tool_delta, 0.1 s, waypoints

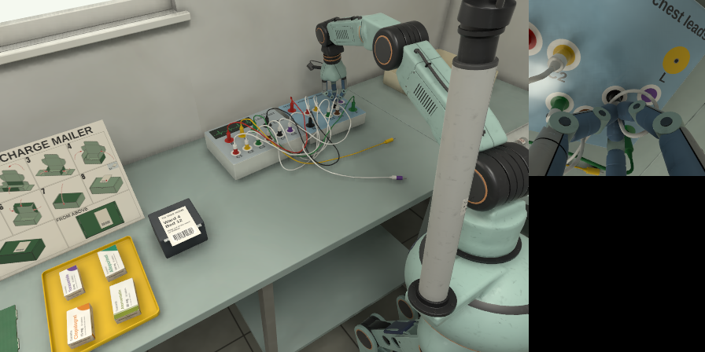R 221 690 1224, 14 99 6, 89 -15 44, 0, tips 0 -6 146, 7 3 147, -8 4 147. Base. Camera 785, -4 65 76, 100 6 0

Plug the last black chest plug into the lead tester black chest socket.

R500500499500500500500t500501499i494498497m505498497 B500500500
